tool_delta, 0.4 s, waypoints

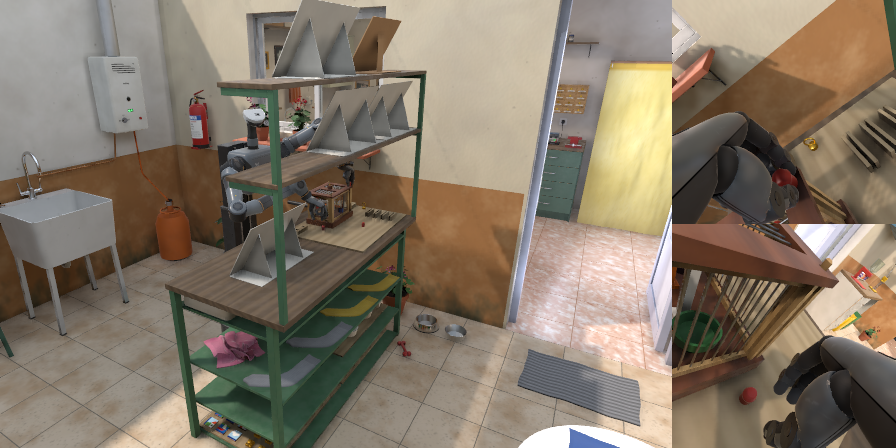R -100 861 2319, 0 100 0, 100 0 1, 28, tips 17 25 123, 26 70 125, 6 70 124, -13 40 67. L 81 736 2572, 2 100 0, -48 1 -88, 7, tips 17 -37 122, 25 -62 124, 6 -59 123, -14 -43 56. Base. Camera 1857, 0 36 93, 100 0 0

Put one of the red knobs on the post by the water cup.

R499504502500500500500t500500500i500500500m500500499r500500500 L503499503499499500493t504473488i499516494m500513494r500500500 B500500500
